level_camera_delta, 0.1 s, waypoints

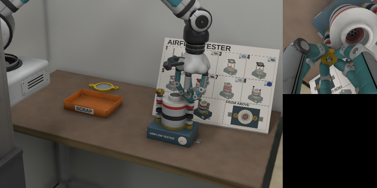R 172 529 1189, -1 100 0, 42 0 91, 22, tips 0 -18 146, 16 5 145, 3 19 146, -19 9 145, -8 -18 143. Camera 690, 1 40 91, 100 -2 0

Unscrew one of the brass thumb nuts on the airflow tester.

R502498501500447499485t500516491i479498488m496474486r524492488l514522488
